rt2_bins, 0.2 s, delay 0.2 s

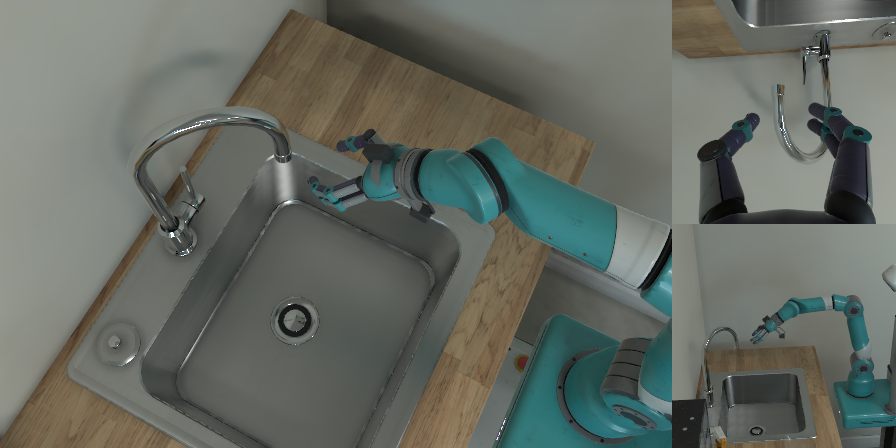R 560 -23 1183, 79 -1 -62, 1 100 0, 49, tips 0 -32 122, 10 31 123, -10 31 123. Camera 394 300 1930, 16 -32 -93, -89 -46 1

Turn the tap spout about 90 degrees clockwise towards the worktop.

0 148 125 120 129 127 128 134 128 128 128 128 128 128 128 128 128
